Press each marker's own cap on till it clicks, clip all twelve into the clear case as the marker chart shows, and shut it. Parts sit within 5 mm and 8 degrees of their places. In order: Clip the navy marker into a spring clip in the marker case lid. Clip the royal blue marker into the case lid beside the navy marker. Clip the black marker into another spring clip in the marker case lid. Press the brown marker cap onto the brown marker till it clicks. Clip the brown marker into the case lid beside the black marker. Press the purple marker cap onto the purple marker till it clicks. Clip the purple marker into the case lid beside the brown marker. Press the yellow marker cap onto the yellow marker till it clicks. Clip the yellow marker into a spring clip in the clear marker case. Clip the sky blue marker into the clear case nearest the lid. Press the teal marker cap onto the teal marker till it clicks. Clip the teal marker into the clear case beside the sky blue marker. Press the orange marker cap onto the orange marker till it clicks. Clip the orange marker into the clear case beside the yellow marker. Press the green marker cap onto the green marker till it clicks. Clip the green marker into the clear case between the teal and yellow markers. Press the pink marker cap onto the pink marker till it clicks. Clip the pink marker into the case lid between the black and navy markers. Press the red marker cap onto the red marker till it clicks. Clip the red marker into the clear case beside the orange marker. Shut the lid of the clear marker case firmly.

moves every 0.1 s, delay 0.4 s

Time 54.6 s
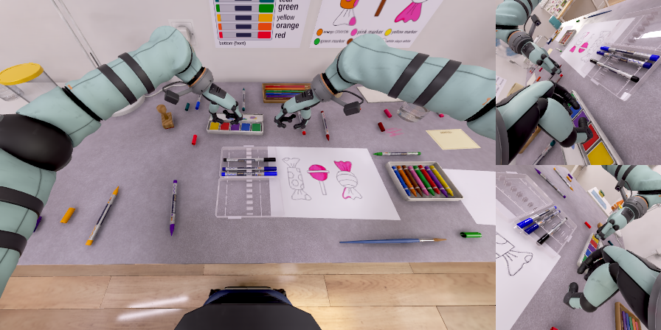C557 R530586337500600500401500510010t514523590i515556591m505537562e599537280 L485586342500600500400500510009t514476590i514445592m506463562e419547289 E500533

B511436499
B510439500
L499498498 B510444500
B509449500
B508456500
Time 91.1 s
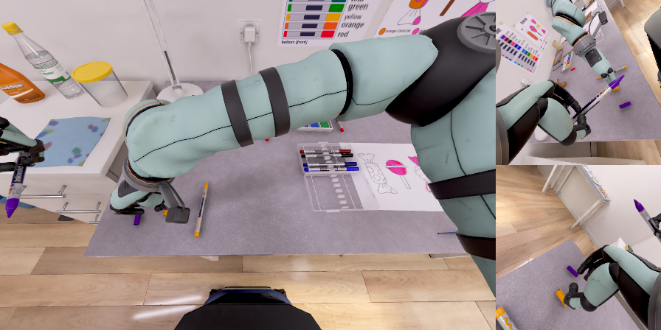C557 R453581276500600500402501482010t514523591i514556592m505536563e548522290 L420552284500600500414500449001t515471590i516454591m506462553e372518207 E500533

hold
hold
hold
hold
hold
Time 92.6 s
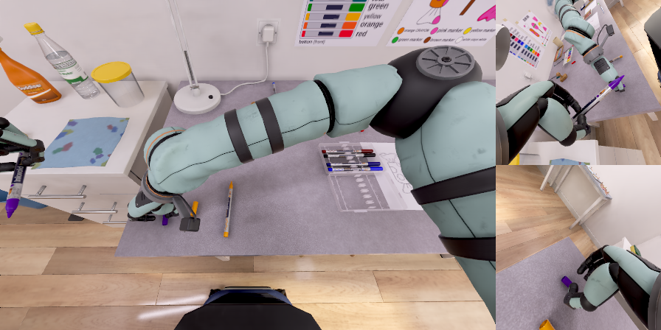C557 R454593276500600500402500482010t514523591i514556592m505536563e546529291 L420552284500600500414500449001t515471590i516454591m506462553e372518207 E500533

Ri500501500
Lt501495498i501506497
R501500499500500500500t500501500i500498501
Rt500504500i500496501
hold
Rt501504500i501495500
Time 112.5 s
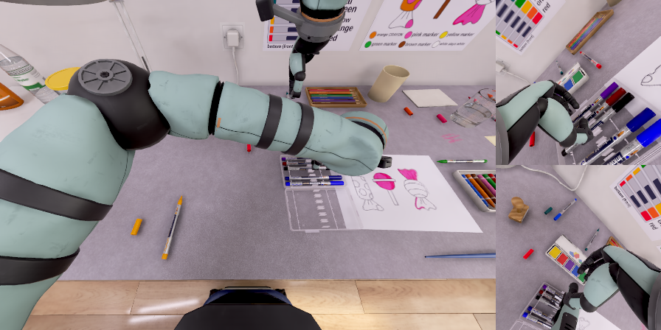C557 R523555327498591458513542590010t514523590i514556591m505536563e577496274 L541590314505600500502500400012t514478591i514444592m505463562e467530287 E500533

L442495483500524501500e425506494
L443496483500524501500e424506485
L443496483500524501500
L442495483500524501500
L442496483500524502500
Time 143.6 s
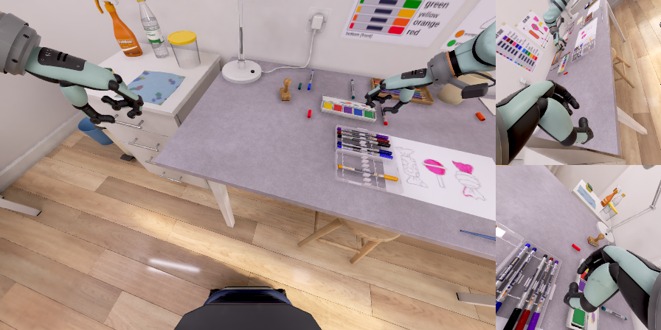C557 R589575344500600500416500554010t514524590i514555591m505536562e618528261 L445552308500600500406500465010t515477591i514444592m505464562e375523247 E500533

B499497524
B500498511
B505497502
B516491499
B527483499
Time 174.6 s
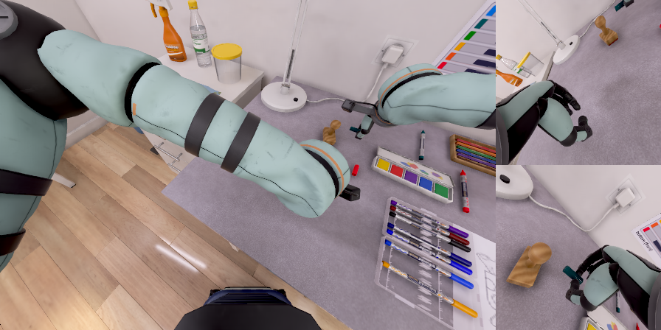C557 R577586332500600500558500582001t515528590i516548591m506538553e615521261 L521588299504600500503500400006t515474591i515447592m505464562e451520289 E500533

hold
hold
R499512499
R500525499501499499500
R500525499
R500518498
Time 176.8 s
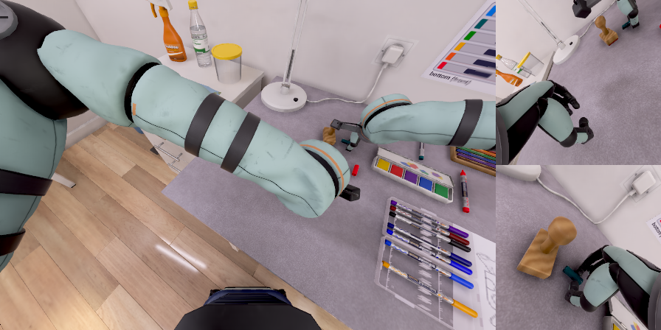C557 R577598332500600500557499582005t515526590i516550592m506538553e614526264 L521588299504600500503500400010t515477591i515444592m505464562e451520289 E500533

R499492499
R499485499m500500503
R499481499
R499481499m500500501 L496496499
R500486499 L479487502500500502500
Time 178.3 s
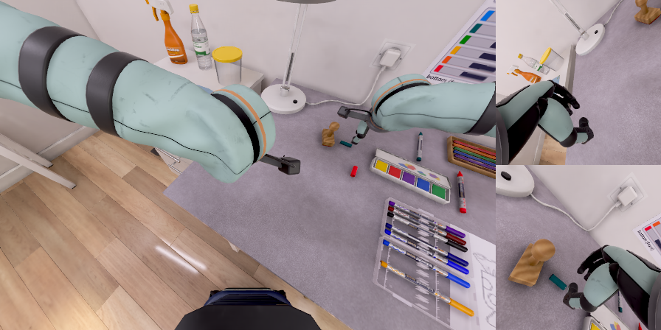C557 R577589333500600500557499582011t515523591i515556592m505536562e615523262 L492572303493600500502500400011t515477591i515444592m505464562e423509283 E500533

R500494499 L453472506500500506500
R500494499 L453472506499501506500
R500494499 L456473505500501506500
L473483502500500504500
hold
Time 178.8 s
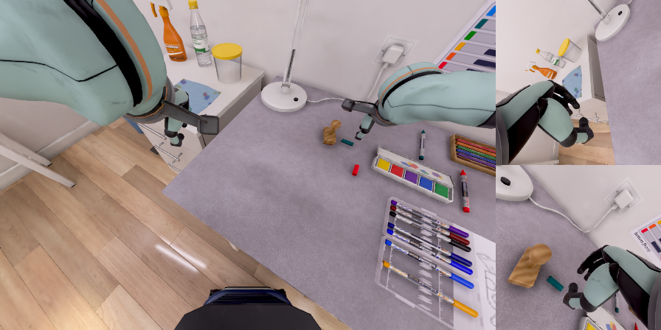C557 R577585332500600500557499582011t515523591i515556592m505536562e615520261 L469558306483599500501501400011t515477591i515444592m505464562e401505269 E500533

L500498500
hold
R499498499
hold
L500498498
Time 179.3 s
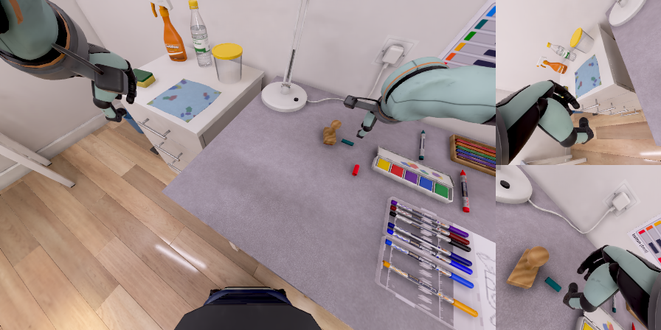C557 R578583332501600500557499582011t515523591i515556592m505536562e616520261 L449546308475597500500500400011t515477591i515444592m505464562e390506258 E500533

R500497499
hold
hold
hold
B496502500
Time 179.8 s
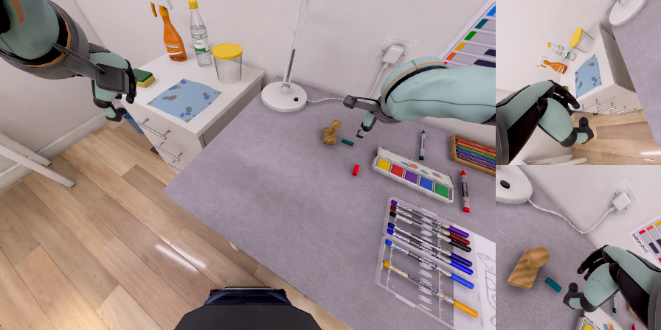C557 R577583332501600500557499582011t515523591i515556592m505536562e615520261 L449546308474597500500500400011t515477591i515444592m505464562e390506258 E500533

B487509500
R499497497 B477515500
B475516500
B482512500
B492503497
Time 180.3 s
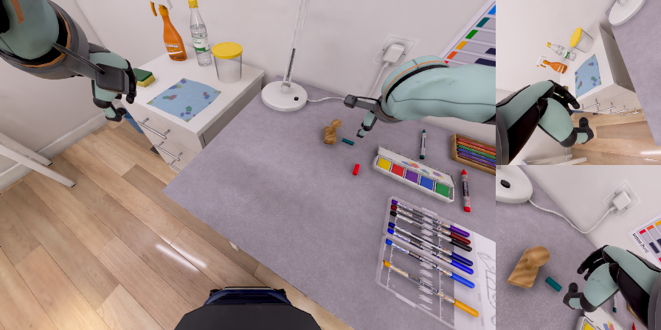C557 R577583332500600500557500582011t515523591i515556592m505536562e615519260 L449546308474597499500499400011t515477591i515444592m505464562e389505258 E500533

B498494489
B498488476
B495482462
B492476451
B490472442
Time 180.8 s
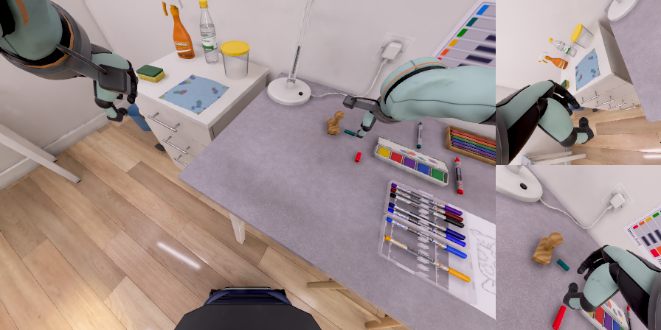C556 R578582333501600501557498582011t515523591i515556592m505536562e617520263 L449546309475597500500500400011t515477591i515444592m505464562e391506261 E500533

B488469434
B488467429
B488466427
B488466428
B488468432
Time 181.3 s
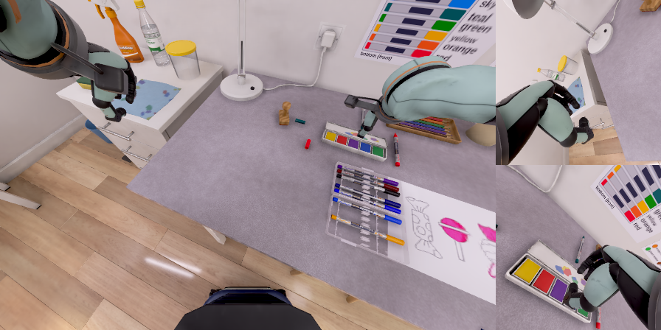C557 R578583332501600501558499582011t515523591i515556592m505536562e616519261 L449546308475597500500500400011t515477591i515444592m505464562e390506258 E500533

B489471439
B491475447
B493480457
B496485469
B498492483
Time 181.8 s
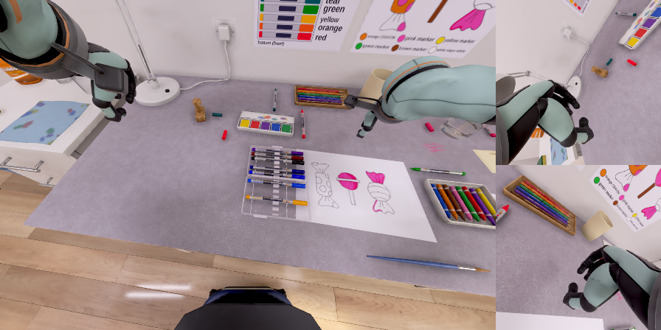C557 R577583332500600500557500582011t515523591i515556592m505536562e615519260 L449546308474597500500500400011t515477591i515444592m505464562e389505258 E500533

hold
hold
hold
hold
hold
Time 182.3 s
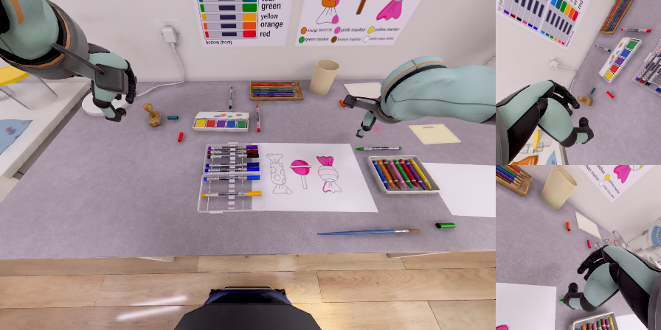C557 R577583333500600500557500582011t515523591i515556592m505536562e614519261 L448546309474597500500500400011t515477591i515444592m505464562e388506258 E500533

L497512519
L492526540
L489531548
L490531548
L490530546
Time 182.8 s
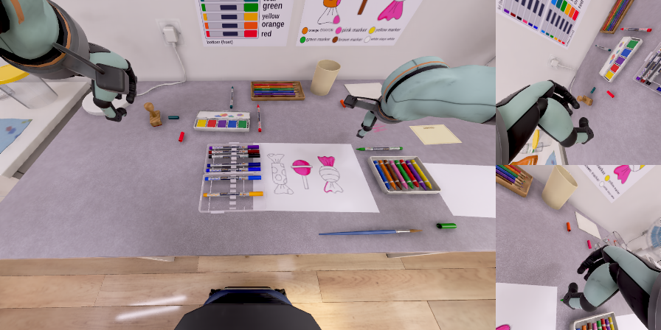C557 R577583332500600500557499582011t515523591i515556592m505536562e615520261 L449547310474597500500500400011t515477591i515444592m505464562e389506259 E500533

L491530545
L491530546
L490531547502500500500
L490531548
L491528544e521522520
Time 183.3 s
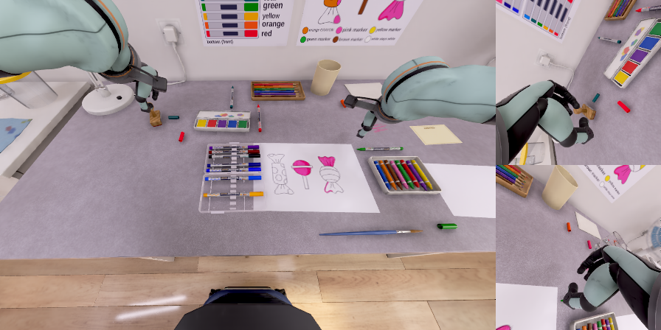C557 R577583332501600500557499582011t515523591i515556592m505536562e615519261 L444564336474597499500499400011t515477591i515444592m505464562e392517268 E500533

L494517526501500501500
hold
L500498499
hold
hold
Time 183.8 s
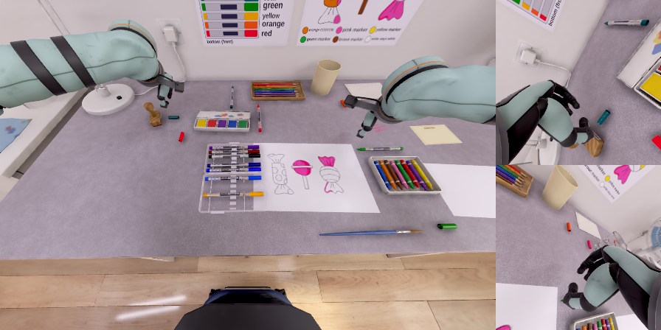C557 R577583332501600500557499582011t515523591i515556592m505536562e615519260 L439581360474597499501499400011t515477591i515444592m505464562e401529279 E500533

hold
L500499500
hold
L500498499
L500498499
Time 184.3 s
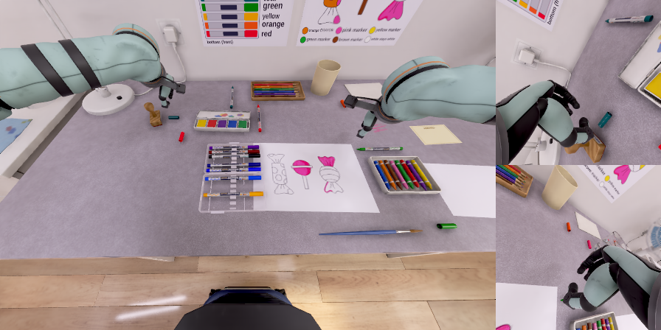C557 R577583332501600500557499582011t515523591i515556592m505536562e615519260 L439581361474596499501500400011t515477591i515444592m505464562e402530280 E500533

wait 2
L498518498501499499500
L497536497
L497536497
L499526498
L500515499
L500508499
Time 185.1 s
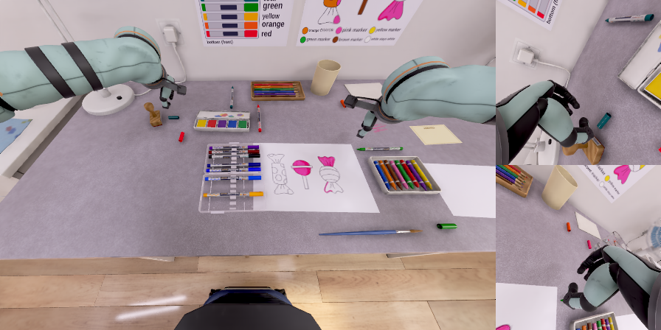C557 R577583332500600500557499582011t515523591i515556592m505536562e615519261 L439585362474597500501500400011t515477591i515444592m505464562e402532281 E500533

hold
L500501498
Lt499500500
hold
Ri500499500 Lt500497500i500503500
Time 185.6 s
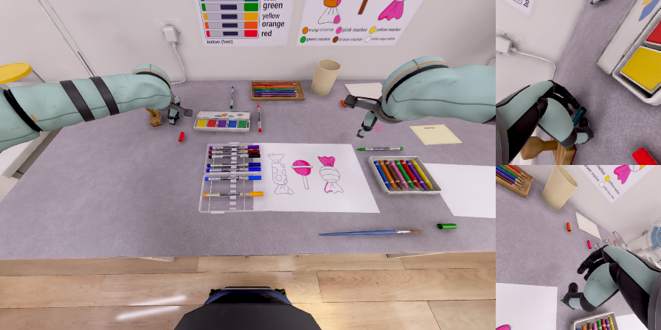C557 R577583332500600500557499582011t515523591i515556592m505536562e615519260 L438598361474597500502501400011t515477591i515444592m505464562e402539281 E500533

Rt500501500 Lt500495500i500505500
hold
Li500504500
Li500504501
Li500504501
Lt500499500i500504501
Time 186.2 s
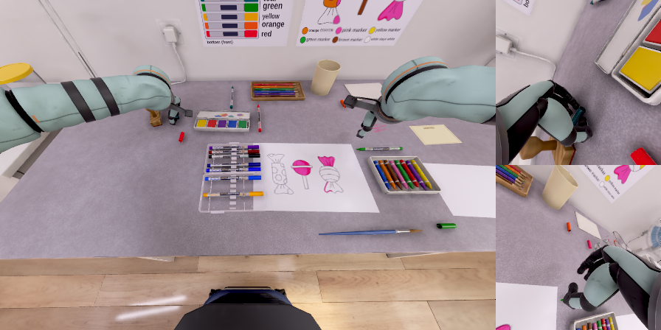C557 R577583332500600500557499582010t515523591i515555592m505536562e615519261 L438598361474597500502501400006t514474590i515446591m505464562e402539281 E500533

Lt500502500i500500501
Lt500499499i500501499m500500499
Lt501497498i501503498m500500497
Lt501495498i501504498
L500496499t501495498i501505499m500500497
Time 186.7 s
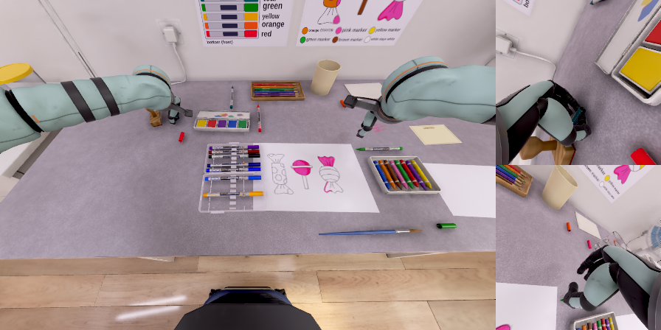C557 R577583332500600500557499582009t515524591i515555592m505536562e615519261 L438598361474597500502501400002t514472591i515451591m505464562e402539281 E500533

L500491499m500500497
L500482499t501496499
R500498500500498500500 L500476497t501498500i500502500m500500497
R505499507501487498500 L501480491500500498500t501499500
R511500514501476496500 L503488484500500496500i500502499m500499498
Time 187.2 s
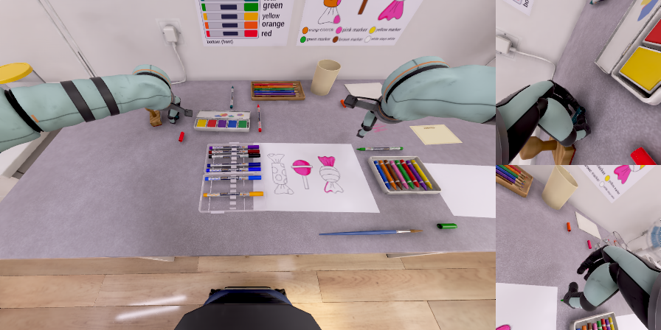C557 R577583332501600500557499582009t515524591i515555592m505536562e615519260 L438597361474597500502500400001t514471589i516452591m505463559e402539281 E500533

R513500517501471495500 L503491482500500495500t500498499
R513500518501469494500 L503491482500500495500m500500501e492492493
R514500518502469494500 L503491482500500495500m500500501e492493493
R514500517502470495500 L503492481499499495500
R513501517501470495500 L504492481499500495500
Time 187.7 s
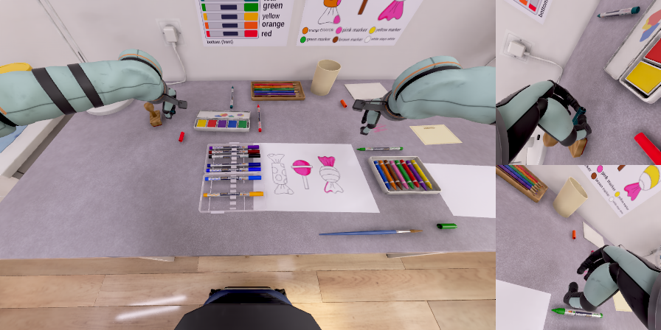C557 R581583337504600501536497593009t515524591i515555592m505536562e617521258 L439589357478598501501501400002t515472590i515451592m505463555e399534279 E500533

R514500518501470495500 L504491482500500495500
R514499518502470495500 L503491482500500495500
R513500517502470495500 L503491482500500495500
R513500517502469494500 L503492482500500495500
R514500517502469494500 L503492482499500495500
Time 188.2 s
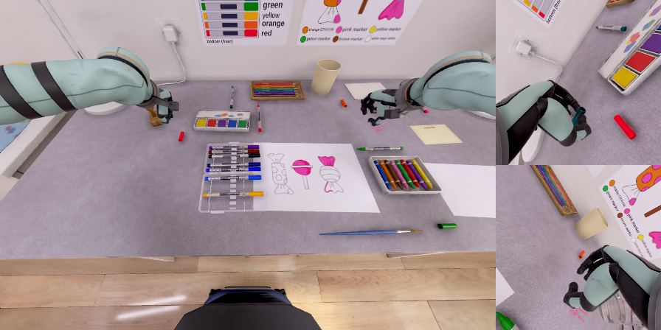C557 R588584347512599507478495597009t515524591i515555592m505536562e620525255 L441585347488599501502501400002t515472590i515451591m505463556e392530273 E500533

R513500517502469494500 L503492482499500495500
R512500516502472495500 L503492483500500496500
R507500509501483497500 L502494489500500497500
R502499502501494499500
hold
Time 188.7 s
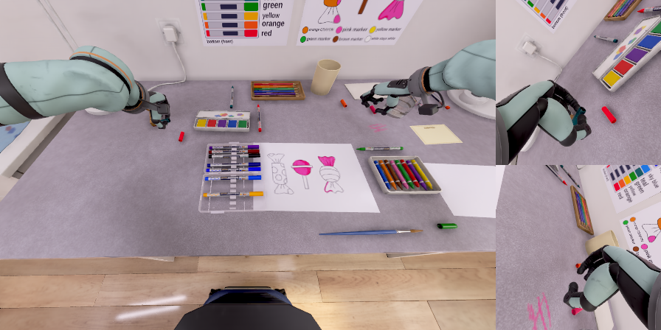C557 R596585358514597518428498570009t515524591i515555592m505536562e618532262 L444581337497600501502501400002t515472590i515451591m505463556e387528267 E500533

R499498498500500499500
hold
hold
B500500507
B500500520
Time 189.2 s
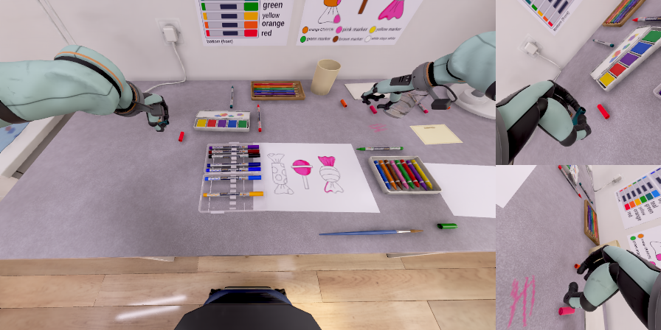C557 R599586362513597522415499552009t515524591i515555592m505536562e613538269 L445579334500600501502501400002t515472590i515451591m505463556e385527264 E500533

B500500533
B499501545
B499501556
B500501564
B500501570
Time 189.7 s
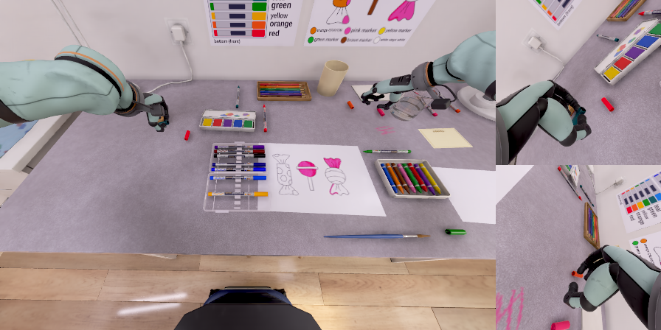C557 R599586362513597522415500552009t515524591i515555592m505536562e613538267 L444579334500600501502501400002t515472590i515451591m505463556e386527266 E500533

B499501572
B499500572
B500501570
B500501563
B499501555
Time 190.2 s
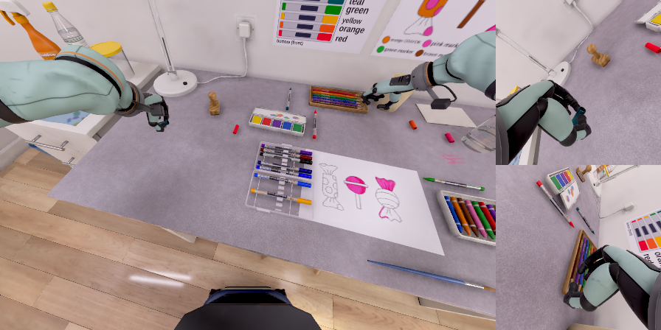C557 R599586362514597522415500552009t515524591i515555592m505536562e615538266 L445579334500600501502501400002t515472590i515451591m505463556e387527267 E500533

L500499499t500499500 B499500544
B500500532
B500500519
Lt500497499i501503498
hold
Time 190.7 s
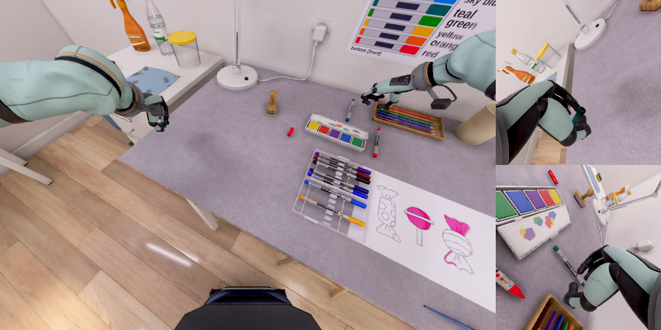C557 R599586362514597522415500552009t515524591i515555592m505536562e615538267 L445579334501600501502500400002t515472590i515451591m505463556e387527266 E500533

hold
hold
hold
R501512498
R502526497500501500500
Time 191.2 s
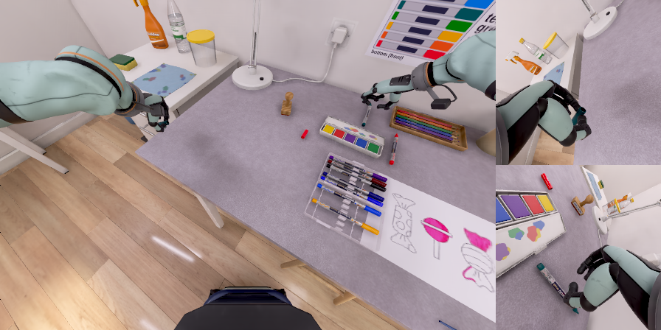C557 R599586362514597522415500552009t515524591i515555592m505536562e613538269 L445579334500600501502501400002t515472590i516452591m505463556e385527264 E500533

R501525497
R500517498
R499510499
R499506498
hold
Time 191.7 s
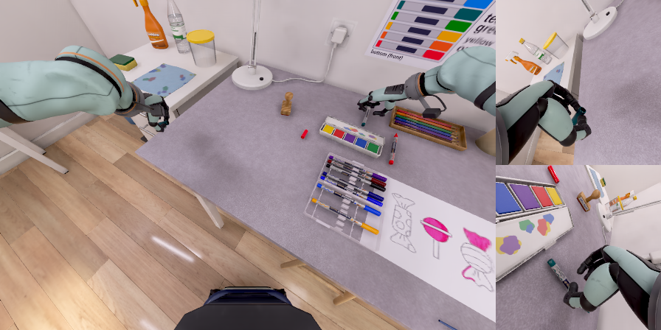C557 R600593361514597522415500553009t515524591i515555592m505536562e613540269 L445579334500600501502501400002t515472590i516452591m505463556e385527264 E500533

hold
R500500499
hold
Rt500502500i500498501
Rt500504500i500496501
hold
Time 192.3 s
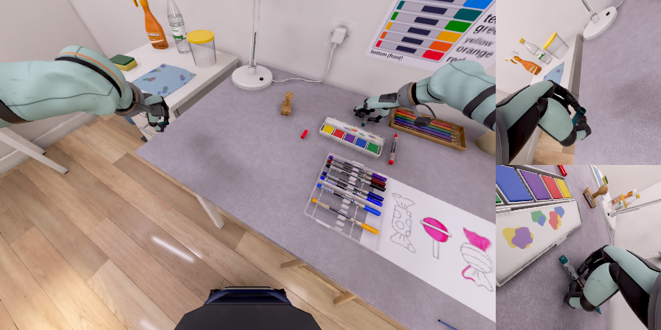C557 R600598361514597522415500553009t515524591i515555591m505536562e613544269 L445579334500600501502501400002t515472590i516452591m505463556e385527265 E500533

Rt500503500i501495500
Rt500502500i501495500
Rt500502500i501495500
Ri500496501
Rt500498500i499500500
Rt500501499i500499499m500500499
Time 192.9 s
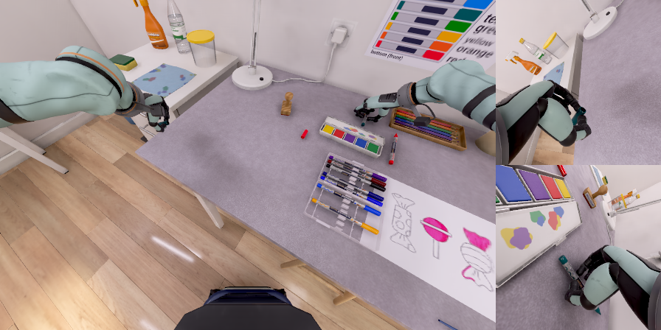C557 R599598362514597522415500553004t515527591i515552591m505536562e613544269 L445580334500600501502501400002t515472590i516452591m505463556e385527265 E500533

Rt501504498i501497498m500500497
R500499499t501505498i501496498
R500495499m500500497
R500490498t500505498i500495498m500500497
R499482498t500503499i500497499
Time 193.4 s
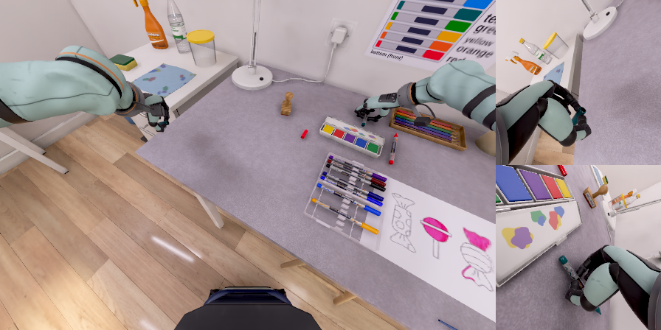C557 R600598361514597522415500553002t515528590i515548591m505536562e613544269 L445579334500600501502501400002t515472590i516452591m505463556e385527265 E500533

R496477496500499500500t500501500i500498500m500500497 L503498499500501500500
R481481485500492500500 L520498500501508502500
R466487473500484500500m500501498e509491488 L539499501502515504500
R460491468500481500500t500503499i500497499e508491490 L548499501503518504500
R458492468500481501500t500504498e505494494 L549498501503519504500
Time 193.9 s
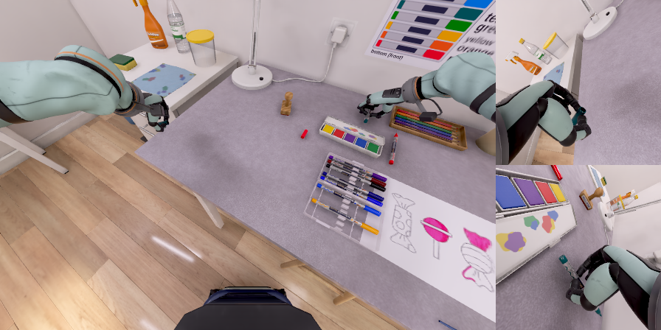C557 R599593361514597522415500553000t515529590i516547591m505536557e613542269 L445579334500600501502501400002t515472590i516452591m505463556e385527264 E500533

R457491468500480501500i501496498 L548498501503519504500
R456490467499480501500t501505498i501495498m500500499 L548499501503519504500t501496499i500503499
R457491467499480500500i501495497m500500498 L548499501503519504500t501495498i500504499m500500499
R457491468500480500500t501506498i501494497 L548498501503519504500m500500498
R456491468500480501500 L548498500503519504500t501495498i501505498
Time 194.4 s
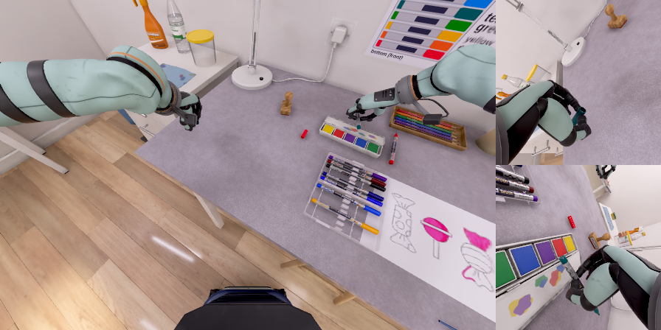C557 R580587347507596526403500525001t515529590i515547592m505537555e618536262 L467579335494600505472503404002t514472590i516452591m505463556e395529275 E500533

R456491468499480501500e493498509 L547499500503518504500t501494497i501506497m500500498
R457491468499480501500t500506497e491497511 L547499501503518504500
R457491468499481501500 L547498501503519504500
R457491468499481500500 L547498501503519504500m500499499
R459492470499482500500 L543499501502517503500
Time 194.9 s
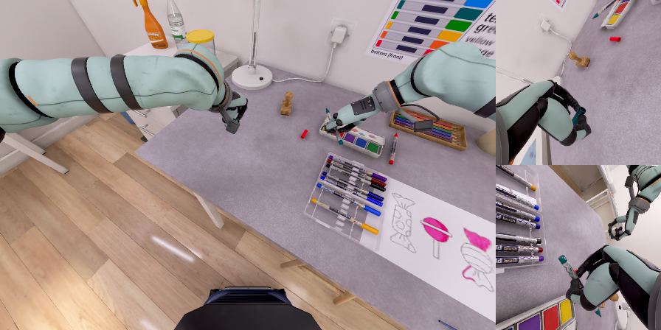C557 R559583331498596527400500492000t515529590i516547591m505537553e619535261 L491579336489599512442504418001t515472590i515452591m505463554e412531286 E500533

R474494481500488501500 L526498500502510502500
L508498499501504500500
Rt500505498m500501499 Lt500495498
Rt501503499i501496498m500501500 Lt500497499i501504498
Rt500502499i500497498m500500501 Lt500498500i501503499m500501502
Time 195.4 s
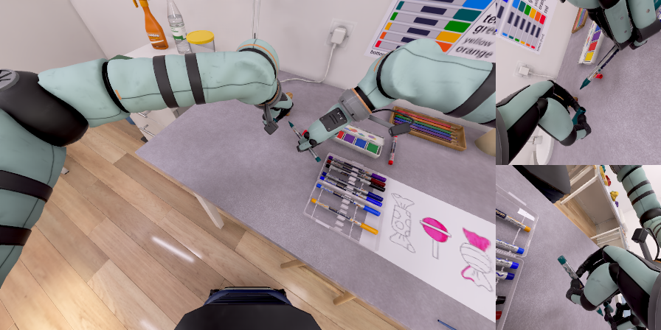C557 R534580314489597523410500456000t515529590i515547592m505537553e613534267 L519580338486597521417500445001t515471590i515452591m505462553e434535292 E500533

Rm500499502
R499499499m500499502 L498498499m500501503
R499499499m500500502 L497498499
hold
hold
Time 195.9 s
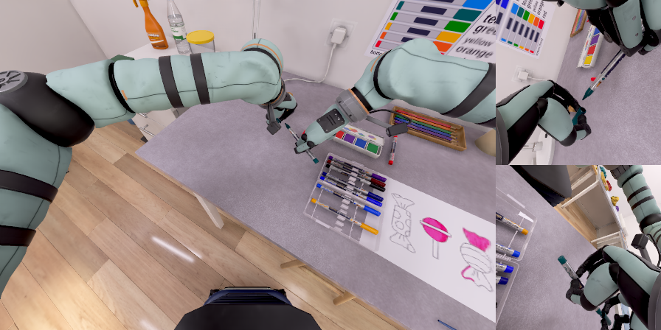C557 R533579313487596523411499454001t515529590i515547591m505538553e613534268 L520580338487597522416501446002t515472591i516452592m505462553e436535292 E500533

hold
R499499499498497498500 L500498499505500503500
R498499500496494497500 L501498499508500505500e507494500
R497498501 L502498497505500503500
R497498501 L501498496502500501500
R497498503 L501499494
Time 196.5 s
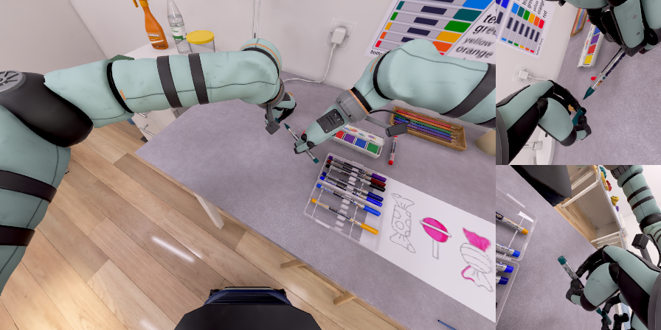C557 R533579313487596523411499454001t515529590i515547591m505537555e613534268 L519580338487597522416501446002t515472591i516452592m505463556e435535292 E500533

R496498504 L502498493
R496498505 L503498493
R496498505 L503499493
hold
R498499500 L500498498
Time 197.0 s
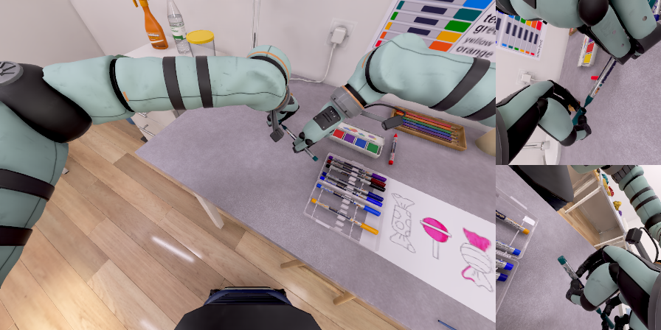C557 R533580314489598519414500449001t515529590i515547591m505537555e610534271 L520579337482594530416501446002t515472591i516452592m505463556e437533292 E500533

hold
hold
R500498499t501504499i501496498m500500501 Lt501495498i500504498m500500501
Rt501508497i501493496 L499498498500499500500t501491496i501507496
R499498500500502500500t501512495i502489494m500500499 L499498498501496500500t502488494i502511494m500500499
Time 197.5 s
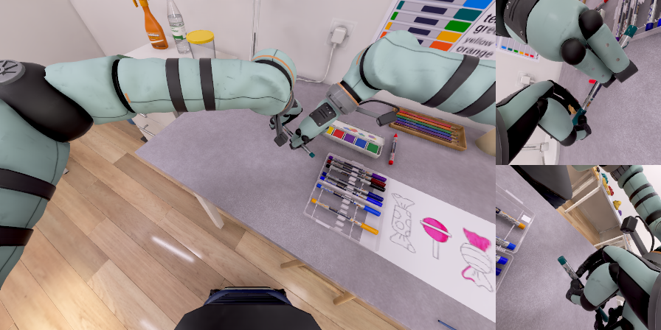C557 R531580317489598519414500449001t514529590i515547591m505537555e608535273 L521579335482594529416501446002t515472591i516452592m505463556e438532292 E500533

R498499500500503500500t501511494i502489493m500500498 L500499498502493500500i502511493m500500498
R498499500501502500500t501511494 L500499497502493499500t502489494
R498499500i501489493m500500498 L500498496501495499500t502488494i503512493m500500498
R498498501t501514493i501487491 L500498497500496499500t502485492i502514490m500499498
R498498501500499500500t502516491i502485489 L501499497500497500500t503483491i503516489
